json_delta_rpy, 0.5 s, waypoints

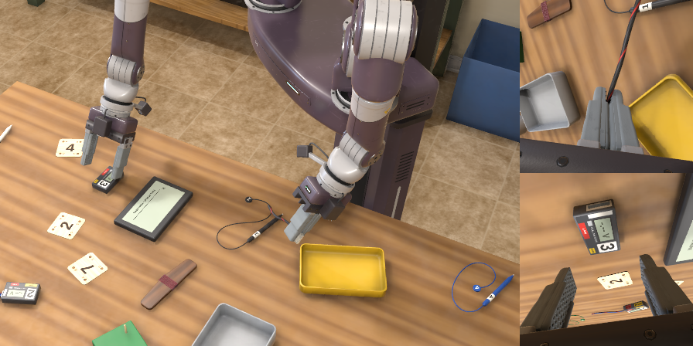R 528 -77 61, 43 28 -86, -56 83 -1, 70. L 267 305 114, 53 -4 -85, -85 -2 -53, 5. Base. Camera 767 1068 1190, -34 -62 -71, -89 46 3

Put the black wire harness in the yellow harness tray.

{"right": {"position": {"x": -20.0, "y": -15.2, "z": 66.8}, "rotation": {"roll": 0.1, "pitch": 0.1, "yaw": 0.0}}, "left": {"position": {"x": -67.2, "y": 54.3, "z": -19.3}, "rotation": {"roll": -2.4, "pitch": 5.6, "yaw": 21.2}, "grip": 0.00}}
